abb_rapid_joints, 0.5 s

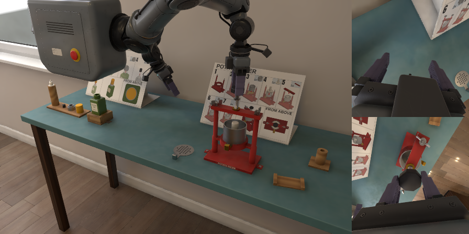R joints 47 135 -55 130 -72 23 -25, 166 -557 1158, 0 0 -100, -84 -55 0, 48. L joints 65 0 -80 102 -82 -42 141, 372 -160 1009, 29 -36 -89, -65 -76 9, 94. Torso joints 501. Base. Camera -784 -886 1549, 76 47 -45, 51 -86 -2
T_ROB_R: MoveAbsJ [47.2,135.5,-54.9,130.4,-72.0,23.1,-25.3], vmax, fine, tool0;
T_ROB_R: g_MoveTo 48.4;
T_ROB_L: MoveAbsJ [64.9,0.3,-80.0,102.0,-82.2,-42.2,140.7], vmax, fine, tool0;
T_ROB_L: g_MoveTo 94.0;
Set_torso [501.2];
Set_base [0.0,0.0,0.0];

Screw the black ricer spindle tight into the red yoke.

T_ROB_R: MoveAbsJ [47.5,135.4,-55.7,130.8,-71.5,21.9,38.0], vmax, fine, tool0;
T_ROB_R: g_MoveTo 38.4;
T_ROB_L: MoveAbsJ [64.7,0.3,-80.2,101.9,-82.0,-42.3,140.5], vmax, fine, tool0;
Set_torso [502.8];
Set_base [-0.1,-0.1,0.0];
